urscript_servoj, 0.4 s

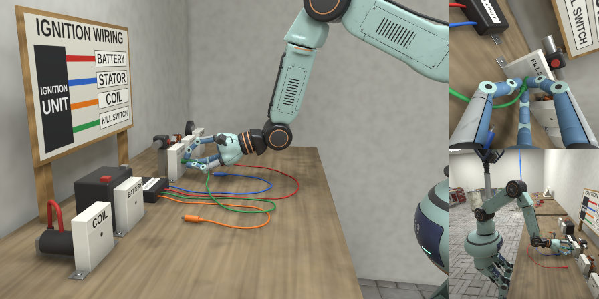R joints 23 47 111 -31 -59 71, 625 -161 45, 94 7 -33, 23 -85 47, 9, tips 0 -12 144, 12 6 145, -10 7 144. Torso joints 276. Base. Camera 363 813 317, 16 -96 -23, -99 -17 0
servoj([0.3948, 0.8128, 1.9395, -0.5412, -1.0306, 1.2342])
rq_move(239)
set_thumb([0.000, -0.012, 0.144])
set_index([0.012, 0.006, 0.145])
set_middle([-0.010, 0.007, 0.144])
set_torso([0.276])
set_base([0.000, 0.000, 0.0000])

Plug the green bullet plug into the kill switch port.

servoj([0.3938, 0.8147, 1.9402, -0.5363, -1.0314, 1.2227])
rq_move(194)
set_thumb([0.000, -0.024, 0.147])
set_index([0.022, 0.013, 0.147])
set_middle([-0.021, 0.012, 0.147])
set_base([0.000, 0.000, 0.0001])
